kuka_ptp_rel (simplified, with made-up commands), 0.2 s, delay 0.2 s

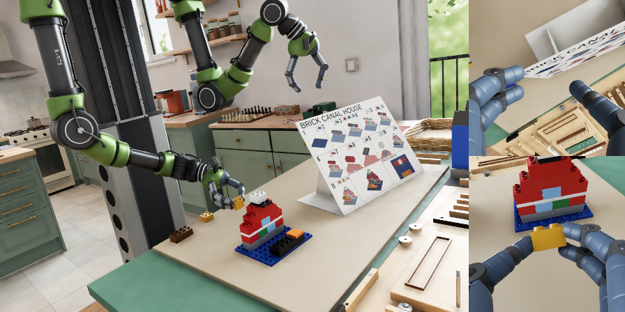R joints -85 -10 71 -89 -52 -141, 320 55 91, 89 -21 -40, -23 -97 0, 23, tips 0 -19 144, 12 22 147, -12 19 146. L joints 9 1 134 -23 -101 -155, 439 320 376, 0 0 -100, 69 72 0, 46, tips 0 32 146, 12 -30 146, -12 -31 147. Torso joints 813. Base. Camera 1008 -573 467, -70 67 -25, 71 68 -17

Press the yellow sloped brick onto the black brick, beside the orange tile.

R: PTP_REL {A1 0.09, A2 1.29, A3 -3.12, A4 -1.49, A5 -0.09, A6 2.32}
R: GRIP(8.0)
